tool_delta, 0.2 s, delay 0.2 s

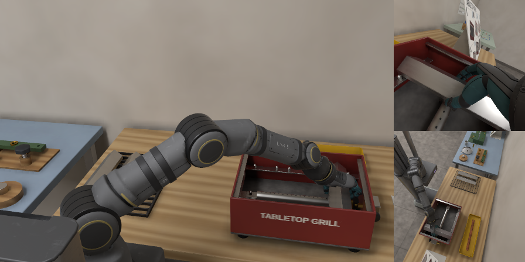R 361 702 932, 10 90 43, 97 0 -23, 51, tips 13 6 104, 19 70 105, 6 70 105. Base. Camera 1621, -2 47 88, 100 4 0

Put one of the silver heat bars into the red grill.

R496500509500500500487t499500500i499500500m501499500 B500500500
